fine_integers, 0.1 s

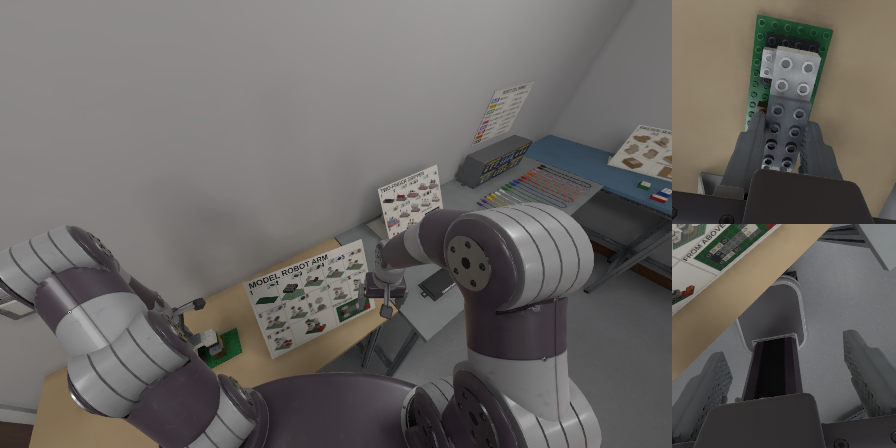R 325 -128 268, 0 0 -100, 0 -100 0, 94. L 272 447 144, -1 0 -100, 88 47 0, 31. Base. Camera 24 0 872, 72 -1 -69, -1 -100 0
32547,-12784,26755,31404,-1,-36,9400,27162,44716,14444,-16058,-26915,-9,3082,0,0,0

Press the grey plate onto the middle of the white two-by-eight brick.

32490,-12787,26784,31417,-1,-17,9400,27216,44611,13749,-16061,-26910,25,2253,-10,-4,-1
